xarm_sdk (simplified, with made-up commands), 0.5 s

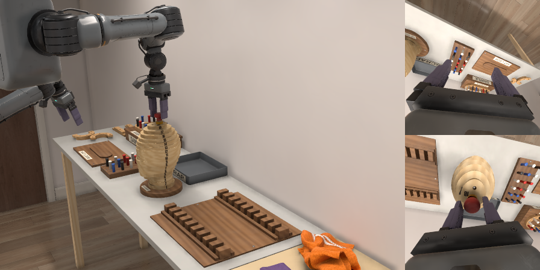R 511 -49 302, 0 0 -100, -9 100 0, 46. L 336 300 260, 34 0 -94, 0 100 0, 94. Base. Camera -686 -1546 818, 66 69 -30, 72 -70 -4
right.set_servo_cartesian([511.5, -49.2, 301.5, -179.8, -0.2, -174.7])
right.set_gripper_position(417)
left.set_servo_cartesian([336.3, 300.3, 259.5, -179.9, 20.1, -179.8])
left.set_gripper_position(850)
base.move(0.0, 0.0, 0.0)

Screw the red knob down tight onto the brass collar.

right.set_servo_cartesian([511.4, -49.4, 302.0, -179.8, -0.2, -128.7])
left.set_servo_cartesian([336.4, 300.3, 259.6, -179.9, 20.1, -179.8])
